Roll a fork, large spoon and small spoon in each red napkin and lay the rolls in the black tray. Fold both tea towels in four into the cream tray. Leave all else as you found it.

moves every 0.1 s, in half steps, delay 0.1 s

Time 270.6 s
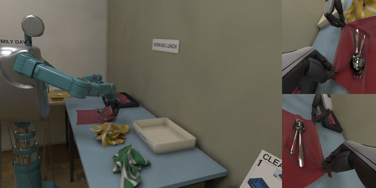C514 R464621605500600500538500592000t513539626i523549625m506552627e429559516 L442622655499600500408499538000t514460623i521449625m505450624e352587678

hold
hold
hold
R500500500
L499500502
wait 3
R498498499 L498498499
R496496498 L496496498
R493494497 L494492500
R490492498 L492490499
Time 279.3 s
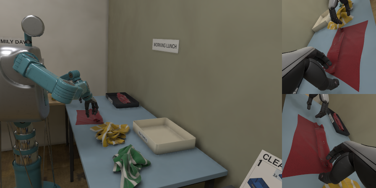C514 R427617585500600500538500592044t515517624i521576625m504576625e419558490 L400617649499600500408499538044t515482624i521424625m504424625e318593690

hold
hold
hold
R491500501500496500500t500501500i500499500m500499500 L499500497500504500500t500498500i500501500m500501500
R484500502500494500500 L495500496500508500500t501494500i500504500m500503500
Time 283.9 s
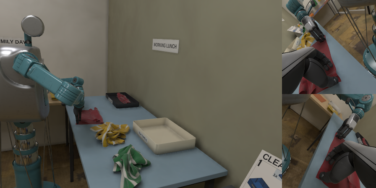C514 R405631588500600500482500598033t514521624i521569625m504568625e421562497 L392631641500600501458500591028t515475625i521432625m504432625e320590692

R498508506t501505500i500496500m500495500 L500508494t500494500i500505500m500505500
R498508506t501505500i500496500m500495500 L500510494t501494499i500505500m500505500
R498508506t500506500i500496500m500495500 L502510494t501493499i500505500m500505500
R498508506t500506500i500496500m500495500 L502508494t501493500i500505500m500505500
R500508506t500506500i500496500m500495500 L502508496t500495500i500505500m500505500
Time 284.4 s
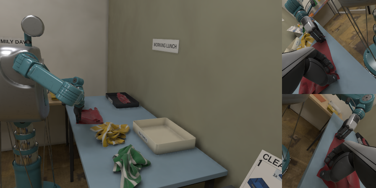C514 R405631590500600500482500598023t515524625i521564625m504561625e422563498 L392631640500600501459500591015t515469624i521439625m504439625e321591691

R499508508t501506500i500495500m500495500 L500508496t500496500i500505500m500505500
R497508507t501507500i500495500m500495500 L500508494t500494500i500505500m500505500
R498508506t501507500i500495500m500495500 L502508494i500505500m500505500
Rt501507500i500495500m500495500 L502510496t500494500i500505500m500505500
Rt500507500i500495500m500495500 Lt500492500i500505500m500506500
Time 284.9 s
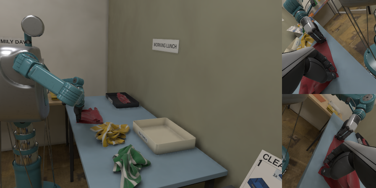C514 R404631592500600500482500598008t515532625i521557625m504554625e422564500 L393631638500600501458499591002t515463625i521446626m504447626e322591691

Rt500507500i500495500m500495500 Lt500491499i500506499m500505500
Rt500507500i500494500m500496500 L500510500t501490497m500503498
Rt500508500i500494499 Lt502478492i498514494m501508496
Rt501510497m500497498 Lt503467487i497520491m501511494
Rt502520492i498489495m500493496 Lt504465486i497521490m501512494
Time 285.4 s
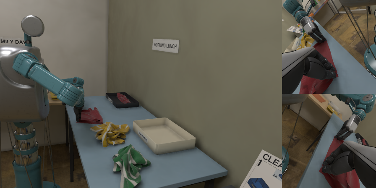C514 R404630592500600500482500598000t515537626i521551626m504549626e422564500 L393630638500600501458499591000t515462626i521449626m504450626e322591691

Rt503529487i497483492m501489494
Rt504531486i498482491
hold
hold
R501504498 L498506499
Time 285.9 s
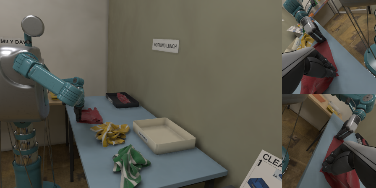C514 R404630592500600500482500598000t514540625i521549625m503548626e422564500 L393631638500600501458499591000t516460626i523449626m506451626e322591691

R503498499 L498502499
R504490500 L498496499
R505480498 L501488498
R507472499 L504478500
R508466501 L506468500
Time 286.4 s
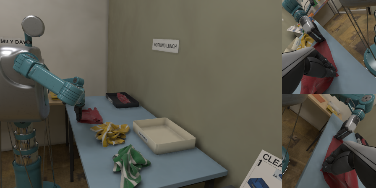C514 R405628592500600500482500598000t514540625i521549625m503548626e423562499 L393630638499600501459499591000t516460626i522449626m506451626e323591691

R513466501 L510464502
R516468502 L514462503
R518472503 L517468505
R520472504 L519468506
R523472503 L519472506
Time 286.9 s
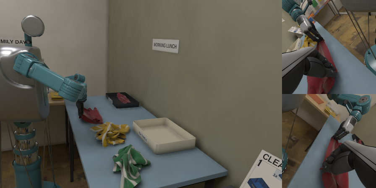C514 R409619593500600500482500598000t514540625i521549625m503548626e424557499 L396623638499600501459499591000t516460626i523448626m506451626e327589692

R524474504 L520474508
R526476506 L522476509
R527476507 L524478510
R529478508 L528480511
R530482506 L525484508
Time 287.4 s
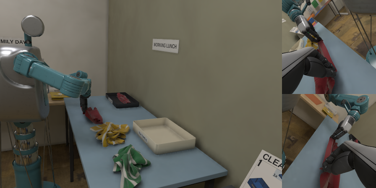C514 R415613594500600500482500598000t514540625i521549625m503548626e426553500 L400618640500600500459500591000t516459626i523448626m506451626e331588692

R529484508 L523488507
R531484508 L522490509
R533486509e507486509 L524490510
R533488509 L525492508
R533490509 L525492508
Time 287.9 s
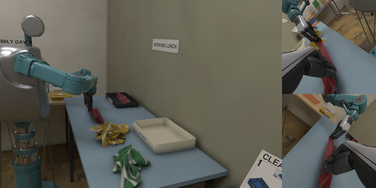C514 R423608596500600500482500598000t514540625i521549625m503548626e427551502 L406614642500600500459500591000t516459626i522449626m506451626e337586691

R533492509 L523494507
R529494508 L521496506
R525494508 L517498507
R519496506 L513498505
R514498503 L511500505
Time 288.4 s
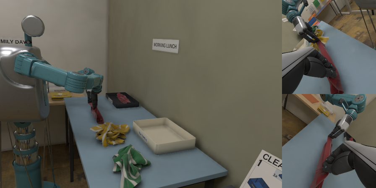C514 R431606598500600500482500598000t514540625i521549625m503548626e428550505 L412613644500600501459499591000t516459626i522449626m506451626e342584690

hold
hold
R500500500
hold
hold
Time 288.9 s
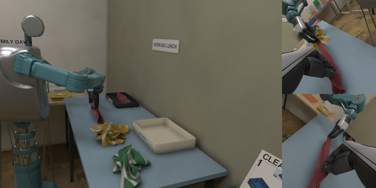C514 R432606599500600500482500598000t514540625i521549625m503549626e429550505 L414613644500600501459499591000t516459626i522449626m506451626e343584690

hold
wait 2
R504500500 L504500502
R510500502 L507500503
R515500506 L511500505
R519502508 L513500505
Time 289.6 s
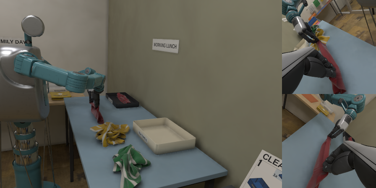C514 R434606600500600500482500598000t514540625i521549625m503549626e429550506 L415613645500600501459499591000t516459626i522449626m506451626e344584690

R522502509 L517500507
R529504509 L521500506
R530506510 L523502507
R530506510 L523502507
R530506510 L522502509
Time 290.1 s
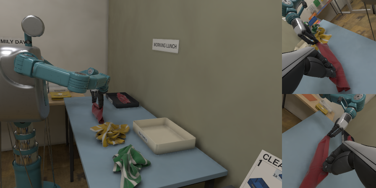C514 R440607602500600500482500598000t514540625i521549625m503549626e430551510 L420613646500600501459499591000t516459626i522449626m506451626e347583688

R528508511 L522504509
R528510511 L522504509
R528510511e504500521 L522504509
R526512511 L522506509
R527516509 L520510508
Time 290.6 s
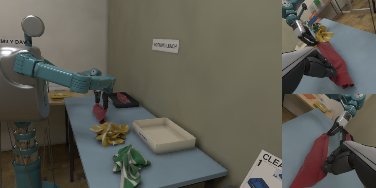C514 R448609605500600500482500598000t514540625i521549625m503549626e431552515 L425614648500600501459499591000t516459626i522449626m506451626e351581687

R523520507 L519512508
R522522509 L519514508
R520524508 L517518507
R517524507 L513518505
R513522505 L510516506
